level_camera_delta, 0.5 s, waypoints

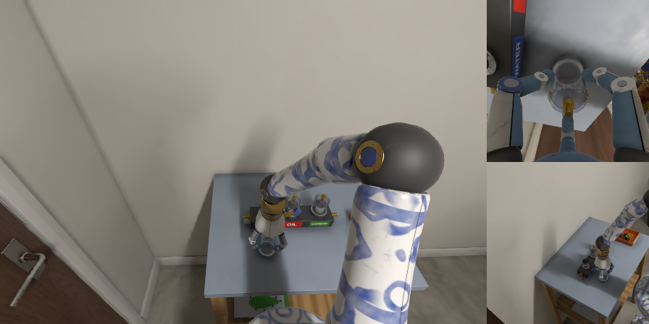R 79 694 405, 0 100 -1, -15 -1 -99, 45, tips 0 -30 146, 27 15 146, -27 15 147. Base. Camera 749, 0 66 76, 100 0 0

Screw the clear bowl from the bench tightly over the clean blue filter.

R500461501500489500485t500526487i467482481m534481479 B500500500
